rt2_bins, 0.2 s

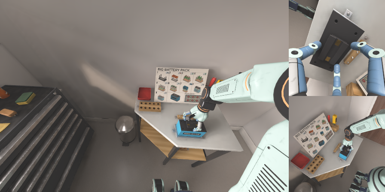R 382 -72 114, 0 1 -100, 100 0 0, 76, tips 0 -49 147, 39 22 146, -38 23 146. Base. Camera 54 215 682, 69 5 -72, 7 -100 0

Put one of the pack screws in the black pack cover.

0 128 128 128 128 128 128 112 128 130 127 128 128 128 128 128 128 128 128 128
